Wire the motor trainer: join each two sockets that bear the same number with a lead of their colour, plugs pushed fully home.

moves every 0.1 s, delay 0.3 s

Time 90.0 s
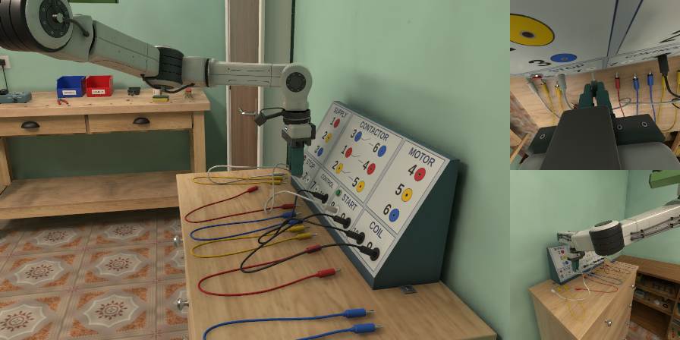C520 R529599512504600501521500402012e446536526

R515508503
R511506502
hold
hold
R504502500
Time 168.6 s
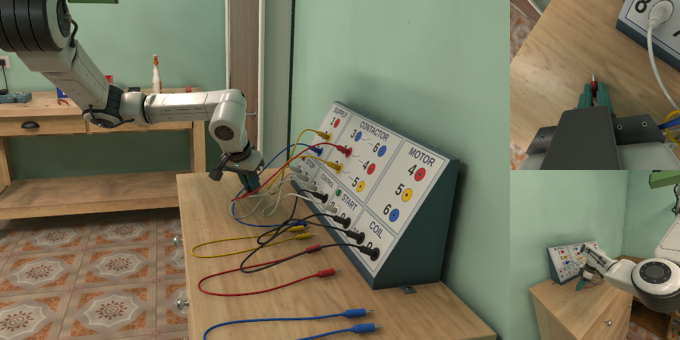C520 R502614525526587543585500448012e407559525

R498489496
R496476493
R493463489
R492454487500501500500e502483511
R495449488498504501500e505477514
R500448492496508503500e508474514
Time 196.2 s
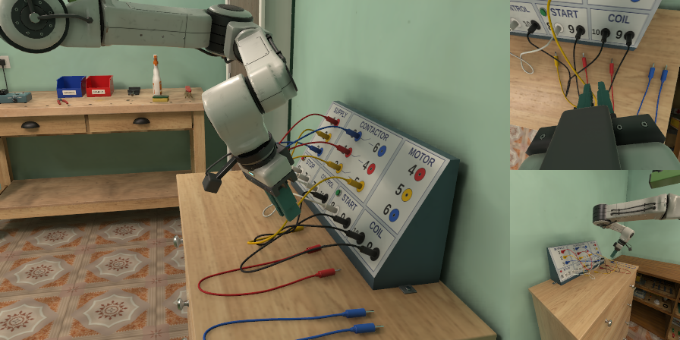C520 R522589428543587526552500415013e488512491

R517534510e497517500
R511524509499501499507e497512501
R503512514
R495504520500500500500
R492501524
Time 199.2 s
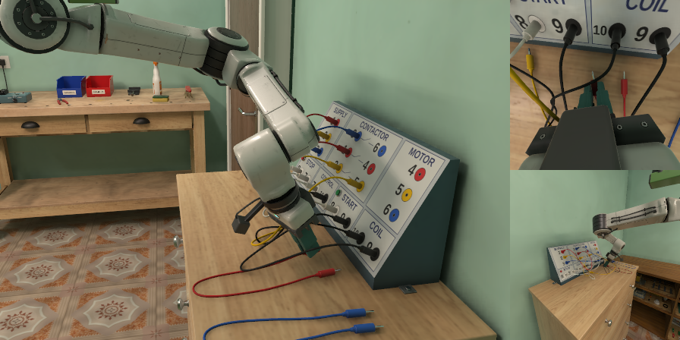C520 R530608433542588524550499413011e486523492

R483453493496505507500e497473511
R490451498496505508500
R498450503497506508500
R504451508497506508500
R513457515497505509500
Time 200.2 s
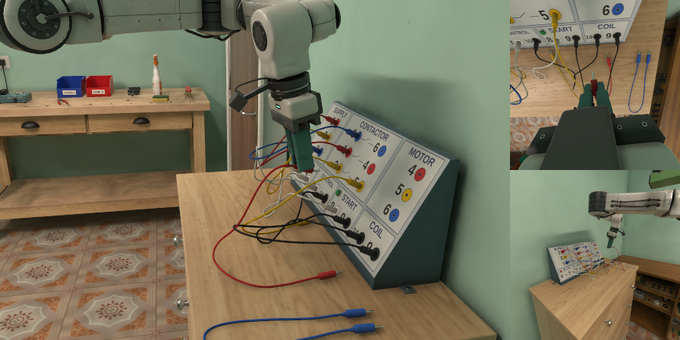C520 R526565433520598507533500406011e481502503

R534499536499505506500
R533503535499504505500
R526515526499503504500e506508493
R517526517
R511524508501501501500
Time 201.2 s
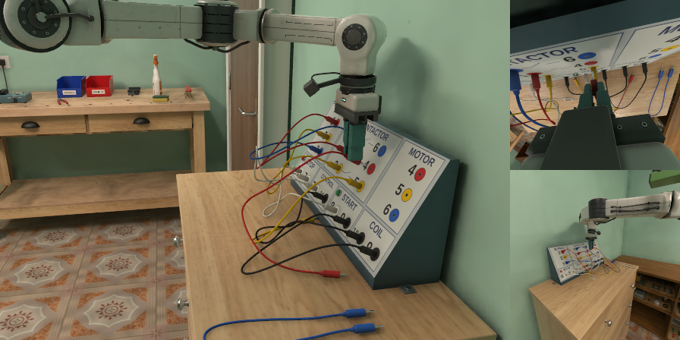C520 R553572460503600501522500402011e481508503

hold
hold
R500500500
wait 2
R503501499500500499500
R506502499
R508504501500500499500
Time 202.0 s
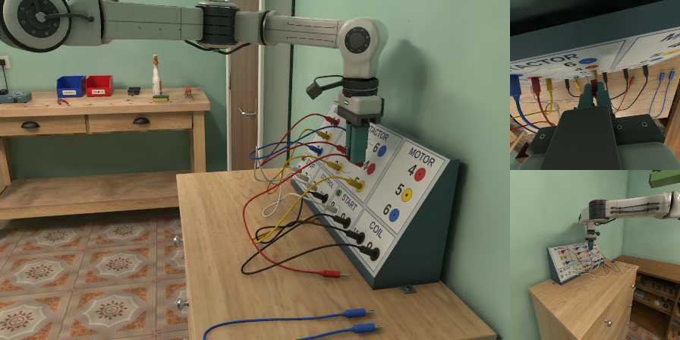C520 R554573460503600501521500402011e481509502

R511505502
R514507503
R515508502
R511506502
R509505501
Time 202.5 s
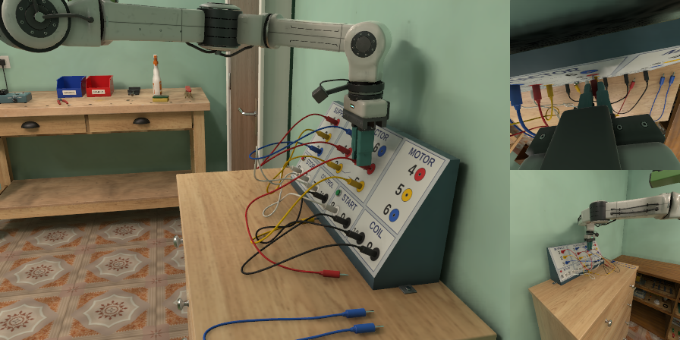C520 R558575461504600501522500402011e483511499

hold
hold
R504503500
R501501499500500496513
R500500499
R501500499
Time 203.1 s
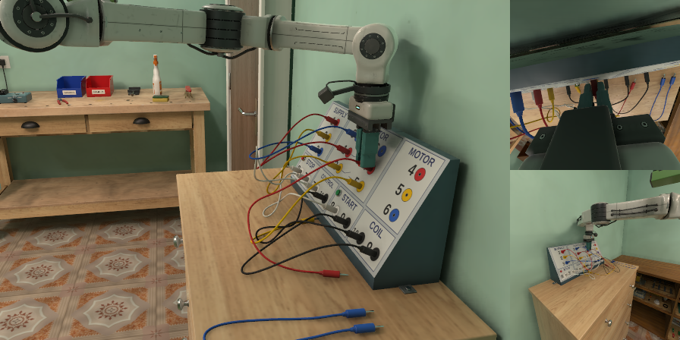C520 R559575461501600501521500402011e485511497

hold
hold
hold
hold
hold
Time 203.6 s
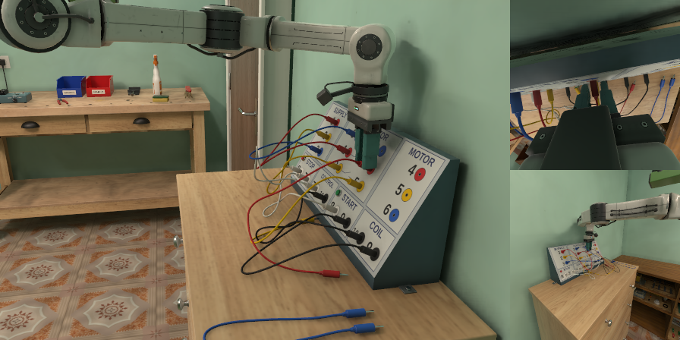C520 R559575461504600501521500402024e484511499

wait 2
R499488500
R498477498
R493469489500500498500e499480504
R487471478501500496496e498479504
R481487467501500494500e497487504
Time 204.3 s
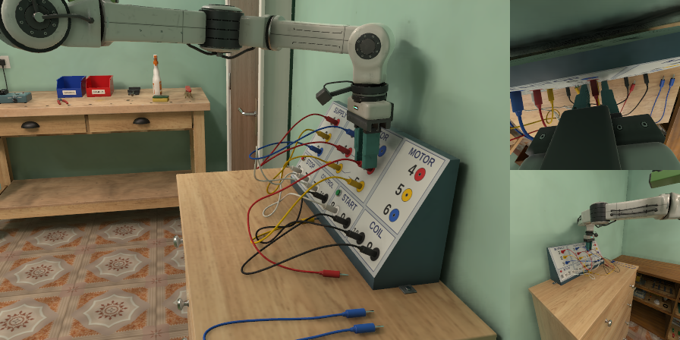C520 R559574461505600501521500402024e483511499

R478505459501501493500
R477514456501501492500
R478514455502500491500
R478514456502500491500
R478514456502501490500
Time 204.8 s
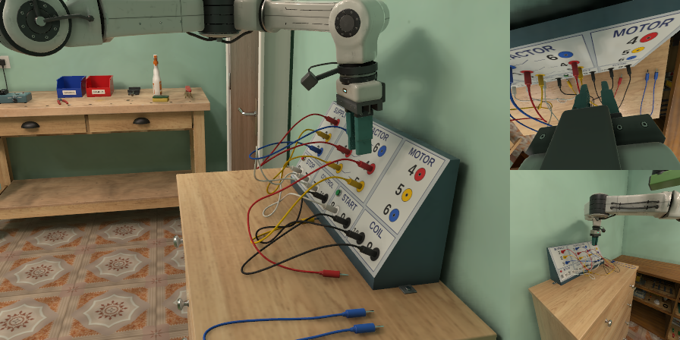C520 R552565447514599502521500402024e482504501

R477514456501501490500e512501480
R477514455501500490500e514500474
R478514456502500491500e516502468
R477514456502501491500e516505465
R478513456501501491500
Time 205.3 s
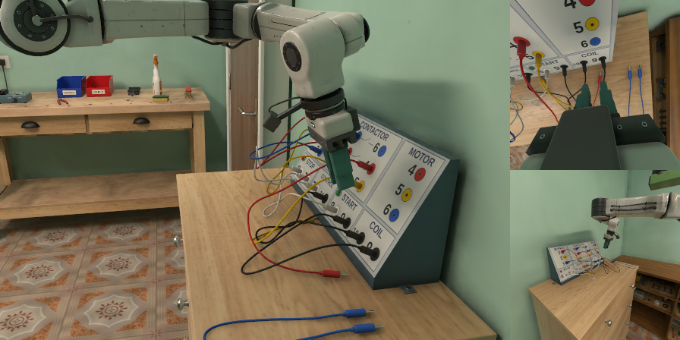C520 R539573421533594506520499402020e489505490

R480515458501500493500
R490520465501500495500
R501523475501500496500e506514469
R507519487e503509483
R508511496
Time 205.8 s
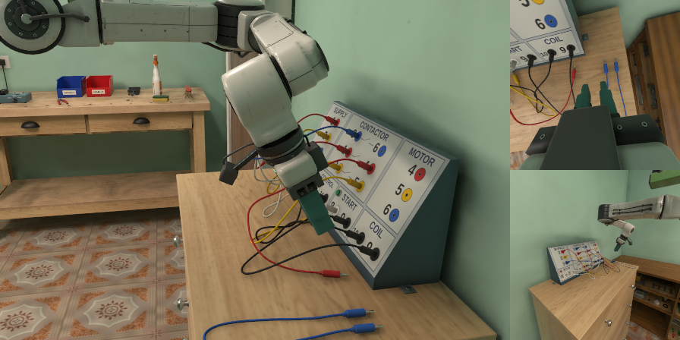C520 R529581399546588508519499402020e495509474

R506507500
R504503500
R502501500
hold
hold
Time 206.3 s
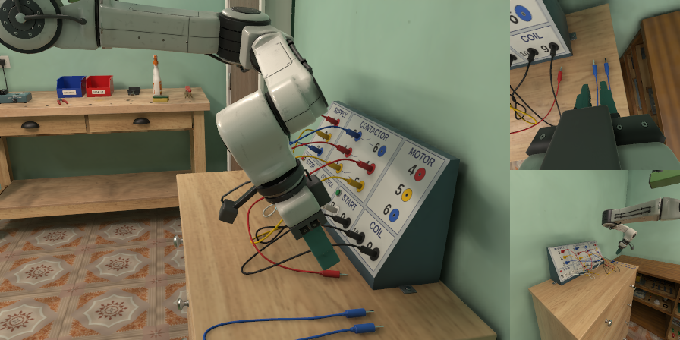C520 R532590392549587509519500402020e497514466

hold
R503509501
R507520502500501500500
R511529503e499514497
R515534504500501500500
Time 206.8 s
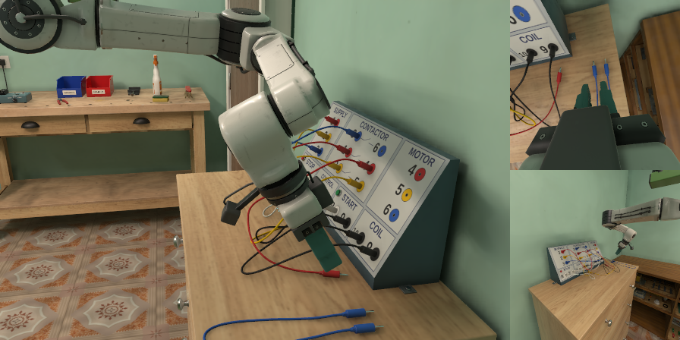C520 R532590392549587509519500402020e497514466

R518536504500502500500
R519535504
R515526502
R509516501e499507495
R505509501
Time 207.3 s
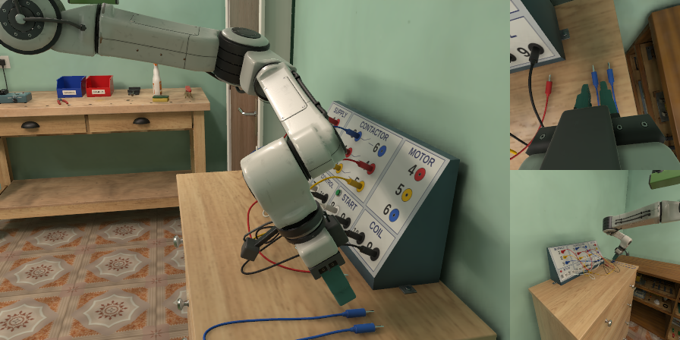C520 R540607394549587508517500401020e496523464

R503505501
R501502500
hold
R500499500500500500480
hold
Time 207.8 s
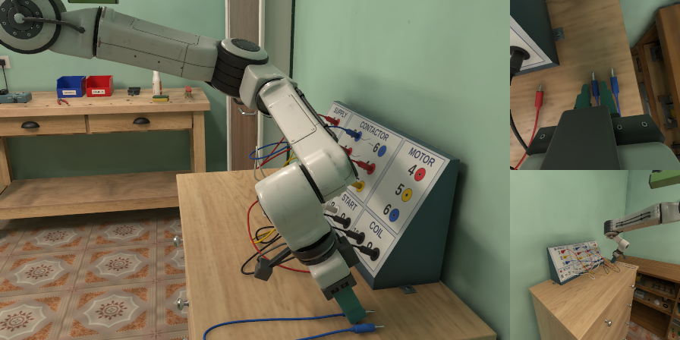C520 R544615395549587508517500401020e495528462

hold
hold
hold
hold
hold
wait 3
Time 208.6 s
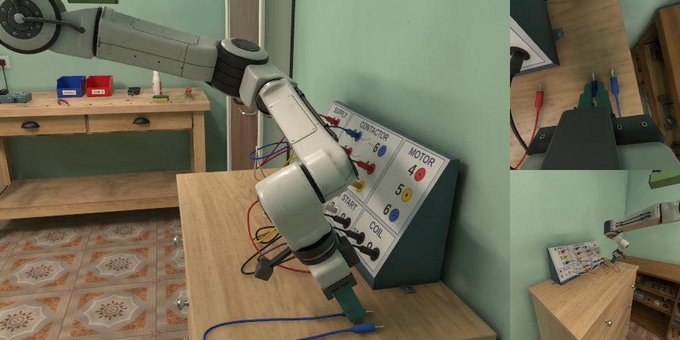C520 R544614395549587508517500401011e495528463

R500489500
R500476501500500502500
R500463503499500506500e503478510
R499455504499499509500e503472511
R499450505499499511500
R500449505498499512500
R503451512498498513500
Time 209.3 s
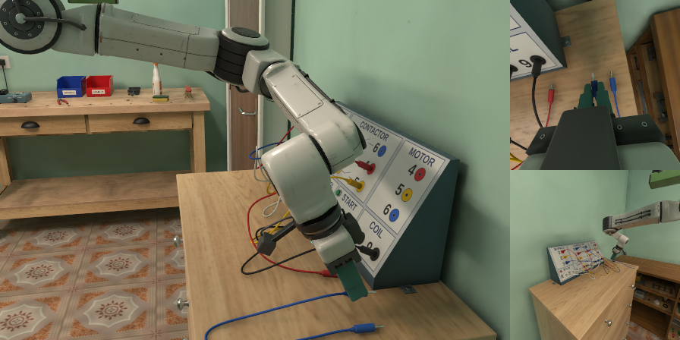C520 R544600396543590508517500402011e496520466

R505455519498498513500e498481514
R509464528497498513500e496483519
R513472536497499512500
R516484542498499511500
R517495542499499510500
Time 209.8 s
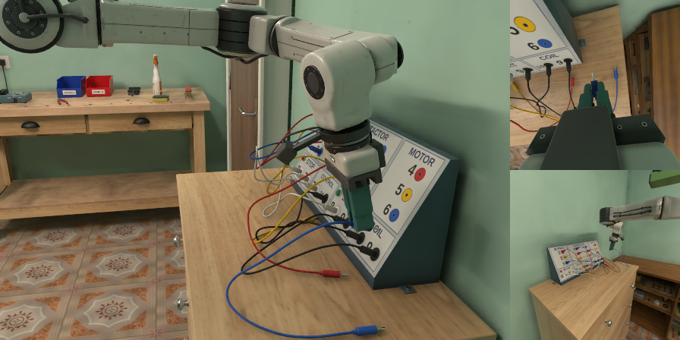C520 R545577403523597505520500402011e496511472

R513514533499499508500
R510526521499499504500
R508524511
R508514505500500500500
R507507502
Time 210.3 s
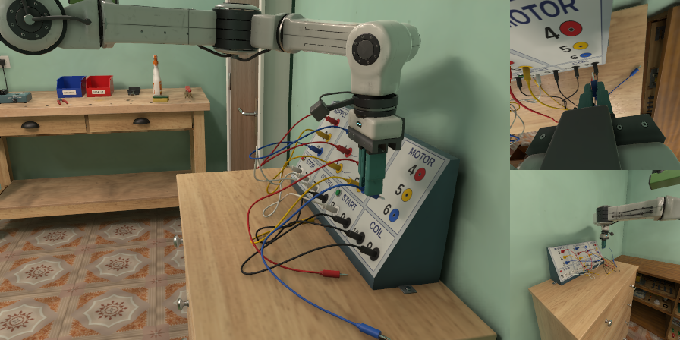C520 R553575422504600501521500402011e493511481

R505504500
hold
R501500500
hold
R500500500
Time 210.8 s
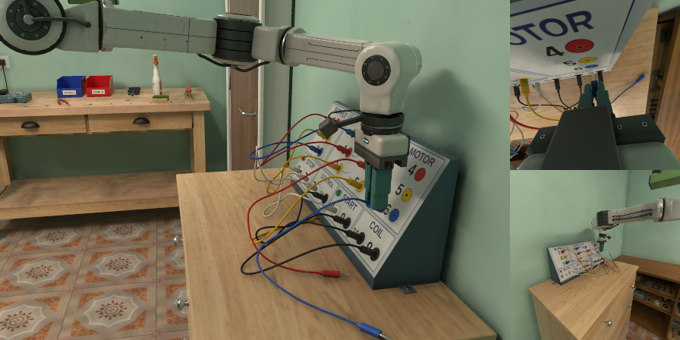C520 R556582425504600501521500402011e493516480

hold
hold
R502501500500500501500e502498495
R506503501e503499492
R509505501e504501490
R511506502
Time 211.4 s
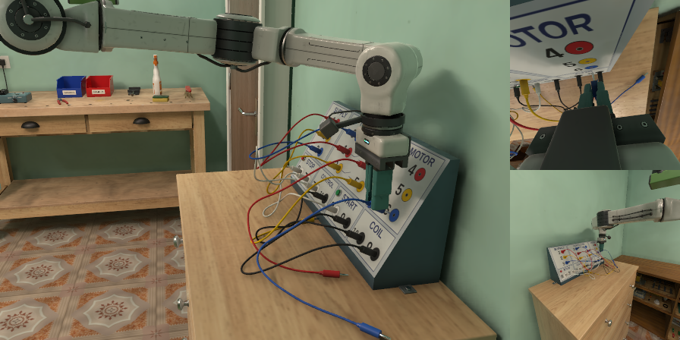C520 R556582425504600501521500402011e493516479

R514506503
R517509503
R511506502500500499500
hold
hold
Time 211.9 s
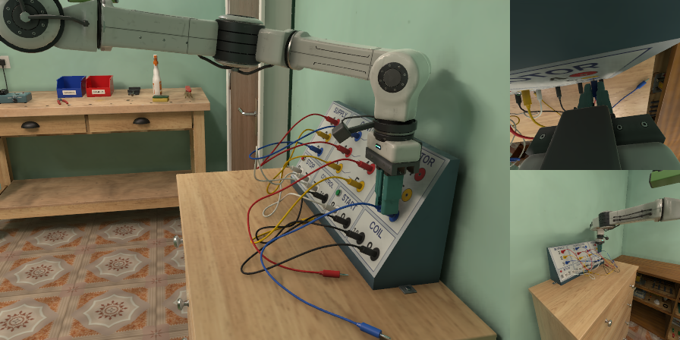C520 R562585426501600501521500402011e495517473

R504502500
R500500499500500497513
hold
hold
hold
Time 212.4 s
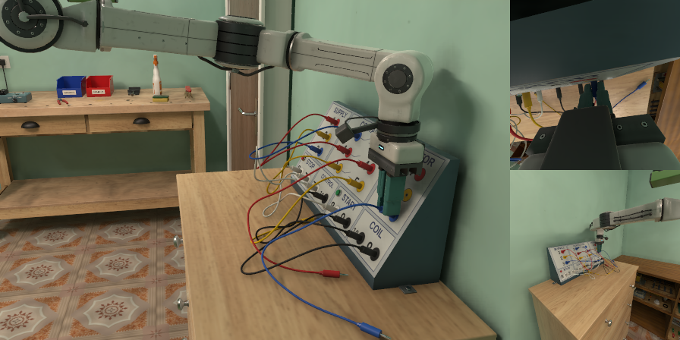C520 R562585426502600501522501402011e495517473

hold
hold
hold
hold
hold
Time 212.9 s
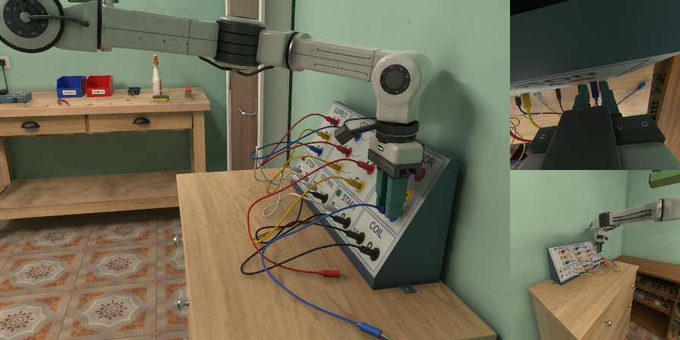C520 R562585426503600501521500402024e495517474

hold
R499488500
R497477499
R491469492500503497500
R483470483501506494496e498481512
R476485476502509491500e496484514
R471502471501511488500
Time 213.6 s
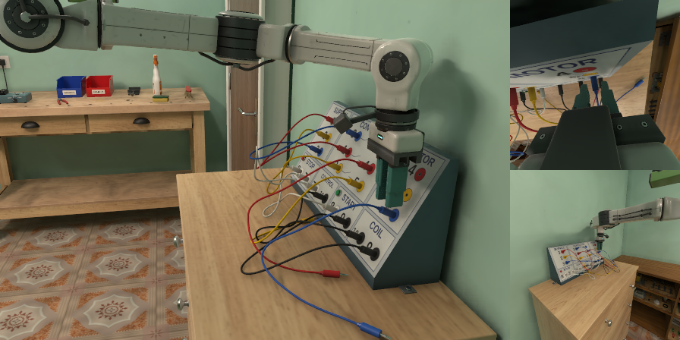C520 R560577424505600501520500402024e494513476

R470510471501512487500
R472510471500512487500
R473511471499512488500
R472511471499512488500e500501500
R470511469499512487500e502500495
